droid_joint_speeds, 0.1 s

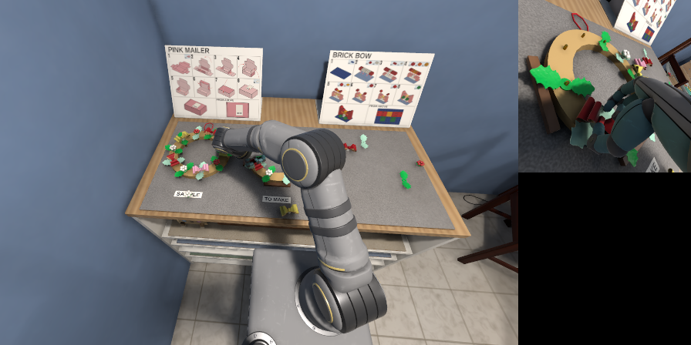R joints -22 42 23 87 -55 72 126, 488 202 891, 0 0 -100, 51 -86 0, 11, tips 14 23 91, 15 56 91, 6 36 62. Torso joints 541. Base. Camera 13 164 1503, 58 3 -81, 6 -100 0

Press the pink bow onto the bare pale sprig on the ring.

[0.59, -0.37, 0.01, 0.49, -0.19, -0.52, -0.46, 0.87, 0.000, 0.000, 0.000, 0.000, 0.000, 0.000, 0.000, 0.000, 0.000, 0.003, 0.000, 0.000, 0.00]
